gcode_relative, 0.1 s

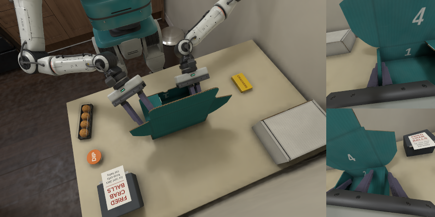R 560 -36 887, 74 29 -61, 0 -90 -43, 54. L 562 180 827, 81 1 -58, 1 -100 0, 9. Camera 806 -37 1471, -43 10 -90, 33 94 -5

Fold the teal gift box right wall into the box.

T1 G91 G1 X0.7 Y2.6 Z-8.7 A-4.2 B-1.5 C-0.3 S49.3
T2 G91 G1 X0.0 Y-0.1 Z0.0 A0.0 B0.0 C0.0 S0.0
